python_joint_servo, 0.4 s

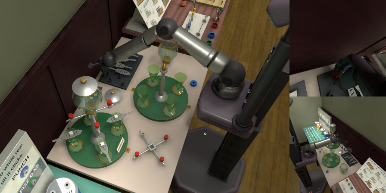R joints 6 75 27 60 97 -46 -82, 748 19 52, 0 1 -100, 77 -64 0, 15, tips 15 30 124, 24 60 125, 6 59 125, -10 40 65, -21 39 59. Torso joints 711. Base. Camera 53 916 1335, 25 -53 -81, -89 -45 2
arm.servo_j([0.105, 1.315, 0.480, 1.041, 1.687, -0.795, -1.437])
arm.gripper.move(0.015)
arm.move_thumb(0.015, 0.030, 0.124)
arm.move_index(0.024, 0.060, 0.125)
arm.move_middle(0.006, 0.059, 0.125)
arm.move_ring(-0.010, 0.040, 0.065)
arm.move_little(-0.021, 0.039, 0.059)
torso.move(0.711)
base.move(0.000, 0.000, 0.000)

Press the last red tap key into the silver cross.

arm.servo_j([0.108, 1.178, 0.495, 1.209, 1.692, -0.837, -1.360])
arm.gripper.move(0.000)
arm.move_thumb(0.015, 0.038, 0.122)
arm.move_index(0.023, 0.057, 0.124)
arm.move_middle(0.006, 0.056, 0.124)
arm.move_ring(-0.010, 0.040, 0.061)
arm.move_little(-0.020, 0.039, 0.055)
